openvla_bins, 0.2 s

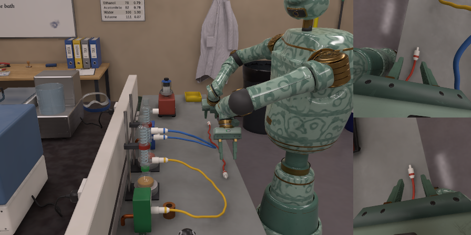R 190 -8 1794, -1 62 78, 100 -2 3, 45. L 214 164 1346, 2 99 -14, -100 1 -3, 45. Base. Camera 711, 0 -93 -36

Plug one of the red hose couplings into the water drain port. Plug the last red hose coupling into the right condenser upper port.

126 140 142 128 130 129 87 129 147 125 128 130 129 161 128 128 128
